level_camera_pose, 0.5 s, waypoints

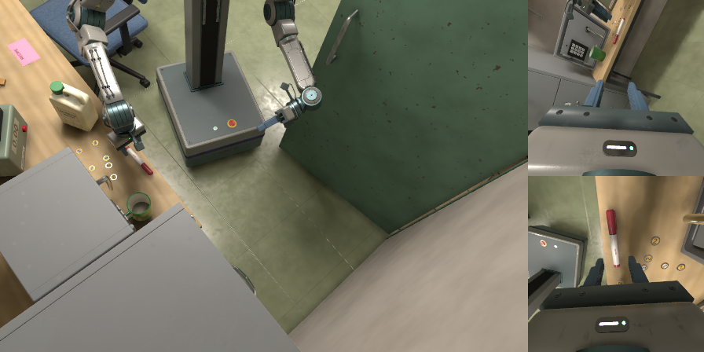R -249 1275 617, 3 100 -1, -72 1 -69, 44. L 188 1242 714, -83 35 -44, 8 85 52, 44. Camera 2057, 15 91 39, 99 -16 0
R438819404503600499428501431044 L547810429417535456508585552044

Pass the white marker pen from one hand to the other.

R439826404500600500429500429044 L545811431416526453498585552044
